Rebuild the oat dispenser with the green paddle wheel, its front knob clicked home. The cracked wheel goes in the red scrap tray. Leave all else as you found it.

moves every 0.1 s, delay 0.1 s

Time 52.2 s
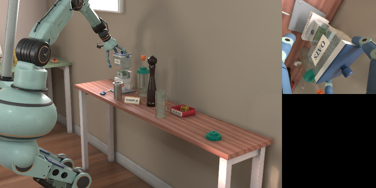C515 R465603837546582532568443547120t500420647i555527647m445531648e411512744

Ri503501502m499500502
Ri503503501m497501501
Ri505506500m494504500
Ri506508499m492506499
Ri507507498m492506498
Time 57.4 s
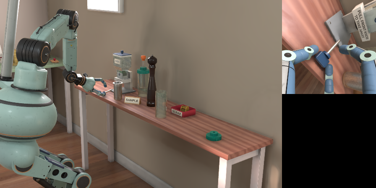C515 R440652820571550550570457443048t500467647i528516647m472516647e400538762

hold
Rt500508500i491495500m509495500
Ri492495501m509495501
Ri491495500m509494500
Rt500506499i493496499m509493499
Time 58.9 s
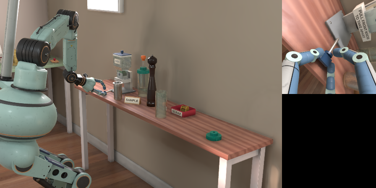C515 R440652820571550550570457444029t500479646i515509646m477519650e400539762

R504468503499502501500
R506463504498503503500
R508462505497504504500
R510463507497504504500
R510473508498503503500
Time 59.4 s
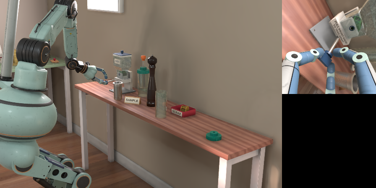C515 R443633822571555545570458442029t500479645i515509646m477519650e400523755

R510484507499502501500
R511493508499501500500
R511497508
R507499504
hold
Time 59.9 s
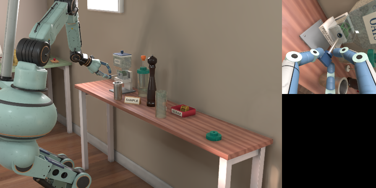C515 R449627826571557542569458441029t500479645i515509646m477519650e402519752

hold
hold
R500499501500501501500
R500498503498502502500
R500498504498502503500
R502499503
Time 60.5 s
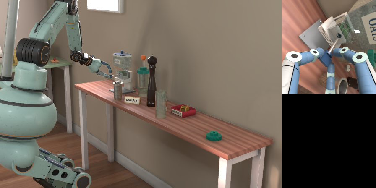C515 R449626826570559540569459440029t500479645i515509646m477519650e402518752

R504500502
R504500503
R503500503
R503500502
R503500502
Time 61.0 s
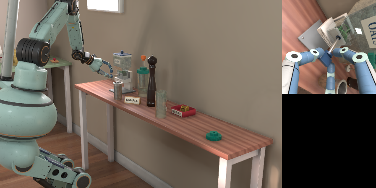C515 R450626828570560539569460440029t500479645i515509646m477519650e403519752

R504500503
R504500503501500497500
R503500502504500493500
R502501501506500491500
R502501502507500490500
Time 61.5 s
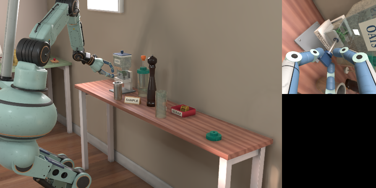C515 R452626829573556541567458439029t500479645i515509646m477519650e403521753

R503501502508500490500
R503501502508500490500
R502501501506500492500
hold
hold
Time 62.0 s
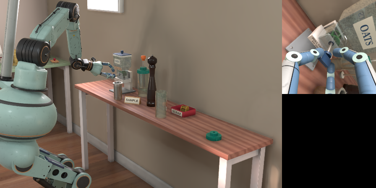C515 R454626830580537547559455433029t500480645i515509646m476519650e402528757

hold
Rt500497501i496498500m507490496
hold
Ri496498500
Rt500501499i496498500m506494497
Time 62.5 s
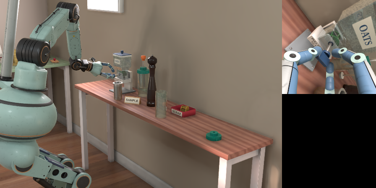C515 R454626830581536547559455433029t500474647i512507646m477515649e402529758

Rt500502499i496498500m505495498
Ri496498500m504496498
Rt500502499i496497500
Ri496497500
hold
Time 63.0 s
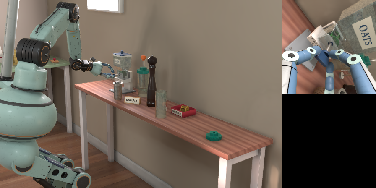C515 R454626830581536547559455433026t500472647i507504647m478515648e402528758

Rt500513496i489494492m516489492
Rt500523490i478488481m528482483
Rt500530485i473485473m535477474
Ri481489482m530474476
Rt500526487i484491485m526475479
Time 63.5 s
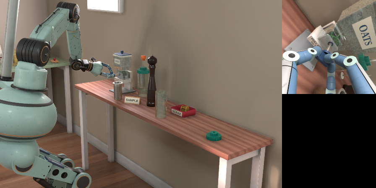C515 R454626830581536547559455433019t500474646i497498640m484516646e402529758

Rt500520491i490494491m520478486
hold
Rm520477486
R501500501
R504500503
R507500505t500522490i488493490m521475484
R510500507t500525488i486492487m524474480
R512499509t500527487i484490485m527472478
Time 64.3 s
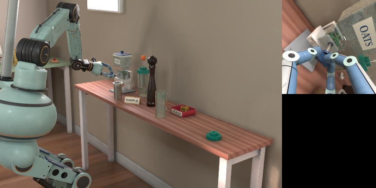C515 R455626830581536547559455433020t500474646i496498640m482516647e403529758

R512500509t500528486i483490484m529471476
R513499510i483489483m533476475
R516500512
R519500514
R517501513
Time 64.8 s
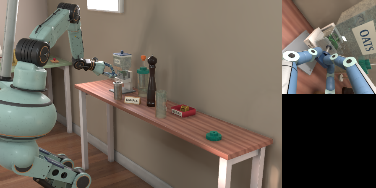C515 R458626833581537547559455433021t500476645i494499639m480516647e404530758

R515501511
R511501509
hold
hold
R504501504
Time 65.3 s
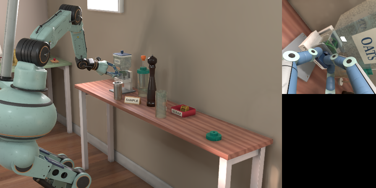C515 R462626835581537546559455433021t500476645i494499639m480516647e406532758

R502501502
R499500501
R498500499
R498500499
Rt500523489i485489484m530476478
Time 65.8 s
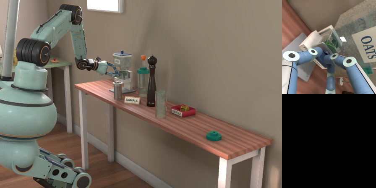C515 R461626835581536547559455433020t500476645i495499640m481517647e406531758

Rt500524488i483489482m531475477
Rt500526487i482488481m533475475
Rt500507496i502501503m517486490
Rt500485500i508505507m490505500
R498500500t500486499i511506507m491505499
Rt500486499i513508508
Rt500496500i504503502m492503500
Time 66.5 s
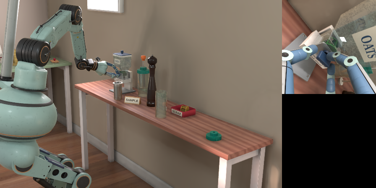C515 R461626835581536547559455433033t500463645i503503646m475520646e405531758

Rt500502502i499499499m497498501
Rt500504502i497497496m499496500
Ri498497497m500496500
Ri499498498
hold
hold
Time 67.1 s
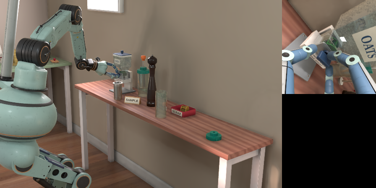C515 R461626835581536547559455433033t500464646i504502645m471518647e405531758

R492499494t500495500i529517502m494503500
R483497488t500488500i538522502m488506500
R478493484m489506500
R477490483
R475484482
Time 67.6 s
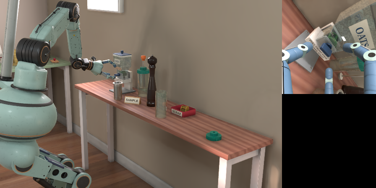C515 R453624829581536547559455433074t500454646i537522647m461523647e402528757

R475479482
R479481485
R486486490
R493493495
hold
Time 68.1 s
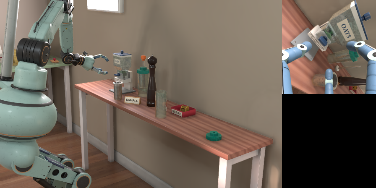C515 R442615822581536547559455433079t500452646i541524647m459524647e396517752

R500500500
hold
hold
hold
hold
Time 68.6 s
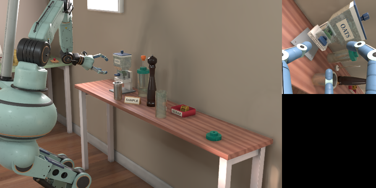C515 R442615822581536547559455433079t500452646i541524647m459524647e396516752

hold
hold
hold
hold
hold
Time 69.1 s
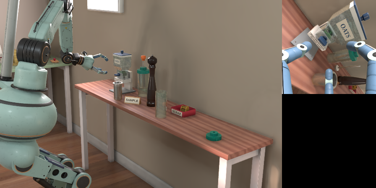C515 R442615822581536547559455433079t500452646i541524647m459524647e396516752

done
